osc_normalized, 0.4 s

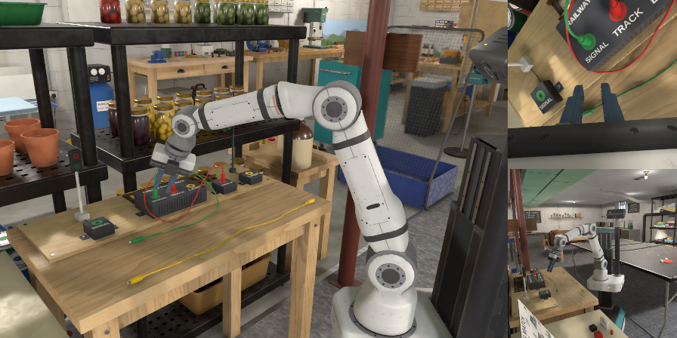R 645 -220 130, 38 -24 -89, -92 -15 -35, 22. Base. Camera 406 851 592, -1 -94 -35, -100 0 3

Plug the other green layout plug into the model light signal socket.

[0.001, 0.124, -0.026, 0.363, -0.064, -0.279, 0.59, 0.000, 0.000, 0.000]
